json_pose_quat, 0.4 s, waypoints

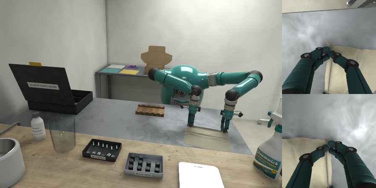R 518 41 18, 0 0 -100, -99 10 0, 0, tips 0 -9 147, 12 6 148, -12 6 148. L 543 247 18, 1 0 -100, 100 -10 1, 0, tips 0 8 146, 12 -6 147, -12 -5 147. Base. Camera 1613 -125 621, -92 -15 -36, -17 98 3
{"right": {"position": [0.518, 0.041, 0.018], "rotation": [0.000, 0.671, -0.742, -0.002], "gripper": 0.000, "thumb": [0.000, -0.009, 0.147], "index": [0.012, 0.006, 0.148], "middle": [-0.012, 0.006, 0.148]}, "left": {"position": [0.543, 0.247, 0.018], "rotation": [0.001, 0.741, 0.672, 0.003], "gripper": 0.000, "thumb": [0.000, 0.008, 0.146], "index": [0.012, -0.006, 0.147], "middle": [-0.012, -0.005, 0.147]}, "base": [0.000, 0.000, 0.000]}

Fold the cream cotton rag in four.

{"right": {"position": [0.517, 0.040, 0.018], "rotation": [0.000, 0.671, -0.742, -0.001], "thumb": [0.000, 0.002, 0.143], "index": [0.012, -0.001, 0.145], "middle": [-0.012, -0.001, 0.145]}, "left": {"position": [0.541, 0.248, 0.018], "thumb": [0.000, -0.001, 0.143], "index": [0.012, 0.000, 0.145], "middle": [-0.012, 0.000, 0.145]}}
